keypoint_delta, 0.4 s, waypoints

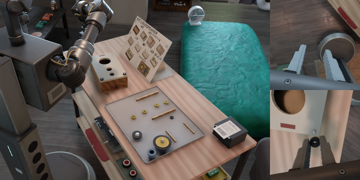R -278 925 1524, 0 100 0, -73 0 -69, 20. L -693 840 1573, 0 100 0, 87 0 -50, 36. Base. Camera 1892, 0 64 77, 100 -1 0

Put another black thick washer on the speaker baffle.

R501507501494501494505501504 L500500500
